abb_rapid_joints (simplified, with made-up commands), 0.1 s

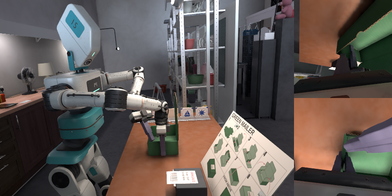R joints 91 19 -111 80 95 -70 61, 505 -87 27, 0 0 -100, 1 100 0, 11. L joints 97 21 -115 116 43 -42 77, 447 -76 102, 41 -53 -75, 72 69 -9, 0. Torso joints 365. Base. Camera 550 -1011 552, -11 97 -23, 99 10 -8
T_ROB_R: MoveAbsJ [91.2,18.8,-111.2,80.4,95.1,-69.5,61.2], v10, fine, tool0;
T_ROB_R: g_MoveTo 11.3;
T_ROB_L: MoveAbsJ [96.9,21.0,-115.4,116.2,43.2,-41.6,76.6], v10, fine, tool0;
T_ROB_L: g_MoveTo 0.0;
Set_torso [365.0];
Set_base [0.0,0.0,0.0];

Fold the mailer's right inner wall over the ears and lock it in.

T_ROB_R: MoveAbsJ [91.1,18.4,-111.2,80.3,95.1,-69.5,61.8], v30, fine, tool0;
T_ROB_R: g_MoveTo 1.4;
T_ROB_L: MoveAbsJ [96.6,21.0,-115.2,116.1,42.8,-41.4,76.8], v20, fine, tool0;
